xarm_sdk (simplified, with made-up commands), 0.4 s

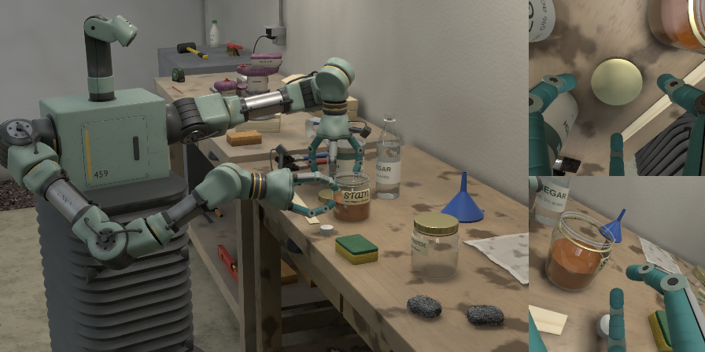R 504 359 83, 34 93 -17, 94 -34 0, 87, tips 0 -112 126, 18 10 147, -18 10 147. L 343 481 72, 0 0 -100, 79 -61 0, 103, tips 0 59 146, 51 -30 147, -52 -30 147. Camera 1903 -570 664, -84 46 -30, 48 87 -2
right.set_servo_cartesian([503.9, 358.5, 83.4, -178.7, -80.0, 68.6])
right.set_gripper_position(519)
right.move_thumb(0.0, -111.7, 126.3)
right.move_index(18.4, 10.4, 147.2)
right.move_middle(-18.4, 10.4, 147.2)
left.set_servo_cartesian([342.6, 481.2, 72.2, -180.0, 0.1, 52.2])
left.set_gripper_position(616)
left.move_thumb(0.0, 59.2, 146.4)
left.move_index(51.5, -30.0, 146.8)
left.move_middle(-51.5, -30.0, 146.8)

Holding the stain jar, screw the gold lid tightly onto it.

right.set_servo_cartesian([504.5, 358.5, 82.6, -178.6, -80.0, 68.5])
right.move_thumb(0.0, -111.2, 126.8)
right.move_index(18.9, 10.3, 147.0)
right.move_middle(-18.9, 10.3, 147.0)
left.set_servo_cartesian([343.4, 482.4, 40.9, -180.0, 0.1, 52.2])
left.move_thumb(0.0, 59.8, 147.2)
left.move_index(51.7, -29.9, 146.1)
left.move_middle(-51.7, -29.9, 146.1)
